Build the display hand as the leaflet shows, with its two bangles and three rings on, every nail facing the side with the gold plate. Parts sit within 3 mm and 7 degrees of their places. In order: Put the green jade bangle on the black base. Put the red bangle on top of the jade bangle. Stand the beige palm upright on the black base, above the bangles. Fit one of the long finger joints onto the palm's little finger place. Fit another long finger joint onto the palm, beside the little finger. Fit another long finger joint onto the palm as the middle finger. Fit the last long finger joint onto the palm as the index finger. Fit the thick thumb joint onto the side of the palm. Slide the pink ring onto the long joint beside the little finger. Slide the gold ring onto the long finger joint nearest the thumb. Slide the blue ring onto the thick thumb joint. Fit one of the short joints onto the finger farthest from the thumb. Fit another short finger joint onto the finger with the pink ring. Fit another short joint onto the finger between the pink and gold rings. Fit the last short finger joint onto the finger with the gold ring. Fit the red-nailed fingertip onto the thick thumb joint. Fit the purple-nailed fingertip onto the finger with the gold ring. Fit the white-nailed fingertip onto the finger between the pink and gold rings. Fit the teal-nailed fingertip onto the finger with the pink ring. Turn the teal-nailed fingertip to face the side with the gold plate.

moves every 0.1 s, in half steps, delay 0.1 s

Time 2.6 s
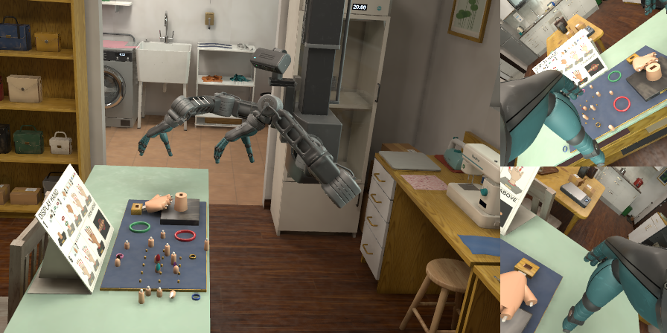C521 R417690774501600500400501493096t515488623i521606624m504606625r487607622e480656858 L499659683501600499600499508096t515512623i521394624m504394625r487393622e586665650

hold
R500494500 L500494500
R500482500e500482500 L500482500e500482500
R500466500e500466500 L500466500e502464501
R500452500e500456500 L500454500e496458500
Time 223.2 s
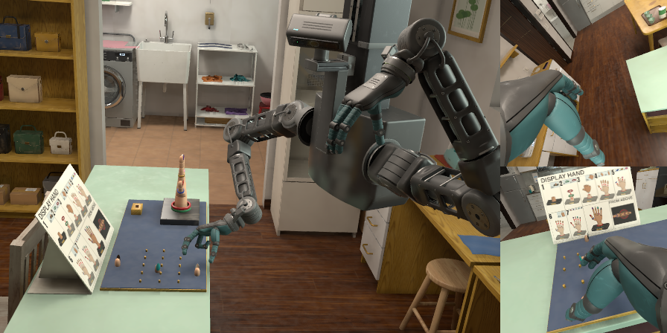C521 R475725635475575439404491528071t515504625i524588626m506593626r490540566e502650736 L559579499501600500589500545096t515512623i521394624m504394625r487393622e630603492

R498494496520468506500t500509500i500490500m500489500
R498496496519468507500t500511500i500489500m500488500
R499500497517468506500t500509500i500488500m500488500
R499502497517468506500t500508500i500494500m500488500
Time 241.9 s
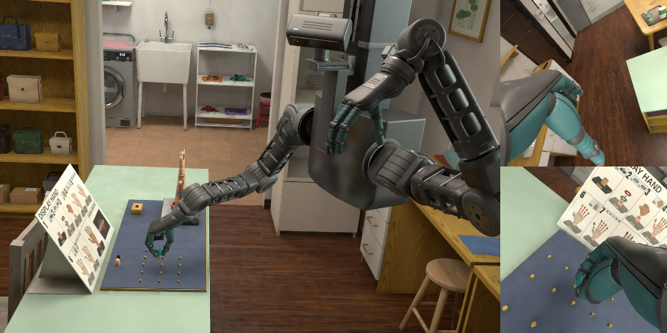C521 R443723643495600499401495486010t515535624i524559625m506560625r490540561e525682723 L559579499501600500589500545096t515512623i521394624m504394625r487393622e630603492

R504412595497490501500t500505499i500497499r500501497
R505416598497490501500t500504499m500498499
R506420599498488499500t500503499i500498499r500501499
R506422599498488499500t500502499i499499499m500499499r500500501
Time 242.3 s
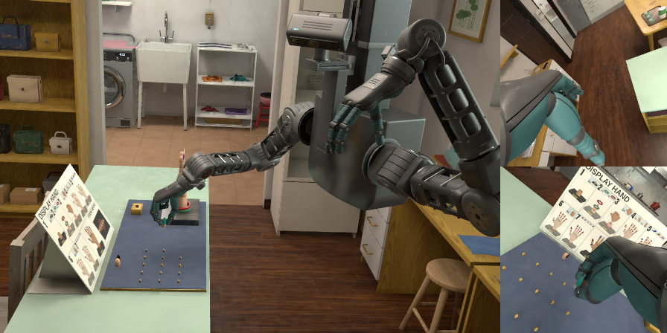C521 R444704663494600496402494479010t515534624i524559625m506560625r490541558e530666742 L559579499500600500589500545096t515512623i521394624m504394625r487393622e630603492

R505424600500488500500i499500500r500500503
R503426604499488502500t501504499i500499500
R504426606497488501500t501508498i500497499m500497499r500500501
R504430609498488499500t501509498i499495499m500496499r500501498
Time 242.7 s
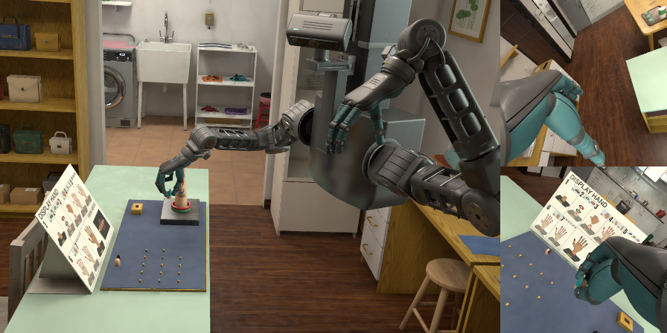C521 R445687685494600494405493470011t515534624i524559625m506560625r490541561e543660750 L559579499500600500589500545096t515512623i521394624m504394625r487393622e630603492

R503432611498488499500
R502434613497490501500t501507498r500501497
R505438612497490501500t501506498i499496498
R505444615498488499500t500504499i500497499m500498499
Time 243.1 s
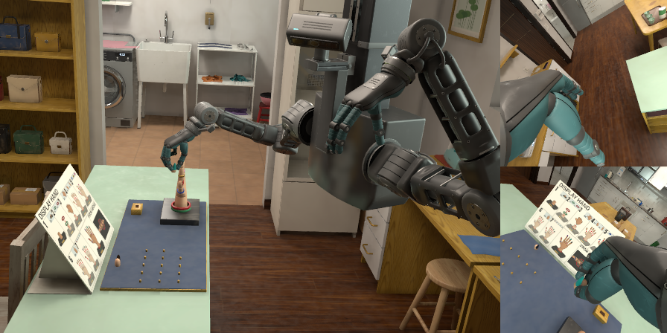C521 R445672709494599491408492462010t515535624i523559626m506560625r490543558e549660750 L559579499500600500589500545096t515512623i521394624m504394625r487393622e630603492

R504448616500488500500t500502499i500498499m500499499r500499501
R505454619500490500500r500499502
R506468622498492499500r500499503
R504498609498492499500t501506498m500498499
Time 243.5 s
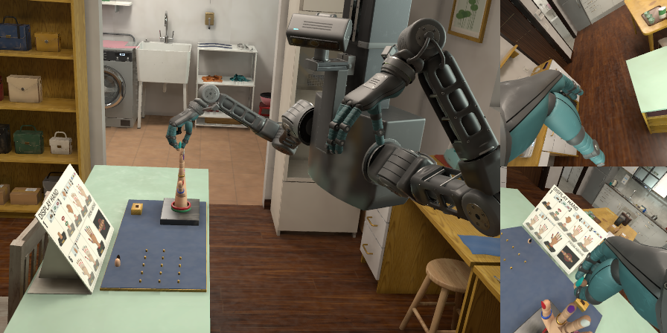C521 R447662735495599490411491455011t515533624i524559625m506560625r490542559e548658751 L559579499501600500589500545096t515512623i521394624m504394625r487393622e630603492

R503542585500492500500t501509498i499496499m500497499r500500499
R504564550t501510498i499495499m500496499
R504560517500498500500t501510497r500501497
R499538502t501509497i499495498
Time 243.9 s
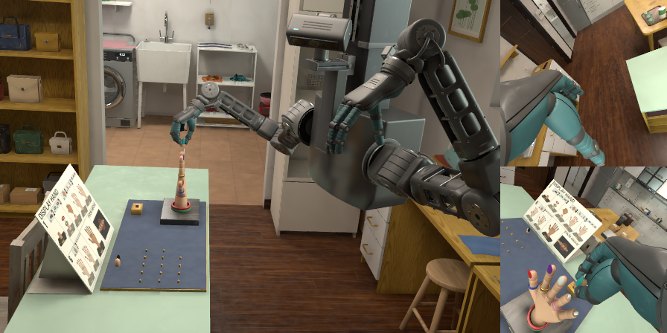C521 R448670750496599488413490451010t515535624i524559626m506560625r490542558e549660750 L559579499501600500589499545096t515512623i521394624m504394625r487393622e630603492

R498518499t501506498i499496498
Rt500504499i499497499m500497499
Rt500504499m500498499r500500501
hold
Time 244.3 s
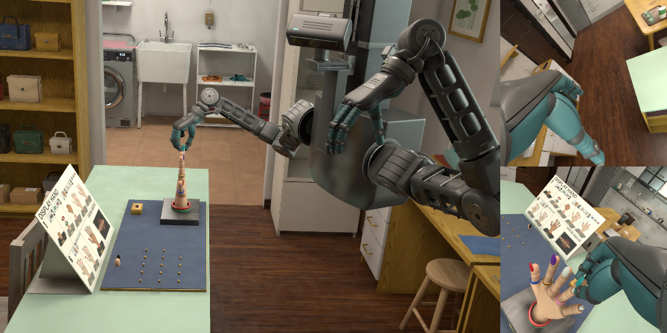C521 R447674750495599488413490451010t515534624i524559625m506560625r490542557e549661749 L559579499501600500589499545096t515512623i521394624m504394625r487393622e630603492

hold
R502502501501498498500t500504499r500499501
R502504501499498497500
R500504500i500498499r500500501e501492506
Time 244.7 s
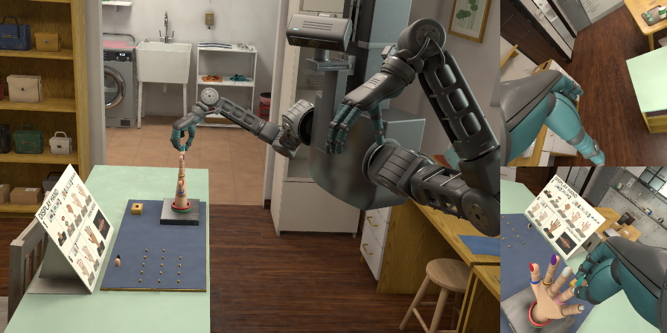C521 R448674750496599489414491450010t515534624i524559625m506560625r490542558e549661749 L559579499501600500589499545096t515512623i521394624m504394625r487393622e630603492

R500506500r500500501
R500508500
R501510498
R501512498t501505499i499497499
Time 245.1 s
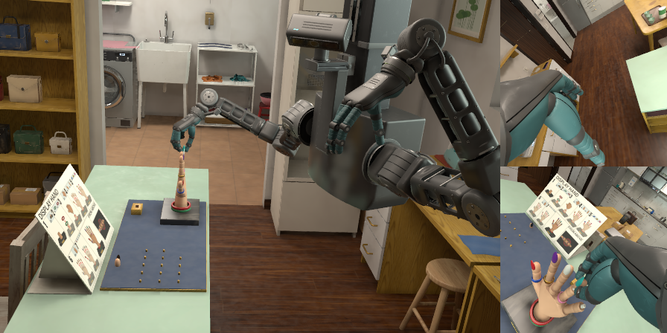C521 R448676750497599488414491450011t515534624i524559625m506560625r490542559e550661750 L559579499501600500589499545096t515512623i521394624m504394625r487393622e630603492

R501512498
R500510500r500500499
R500506500
hold
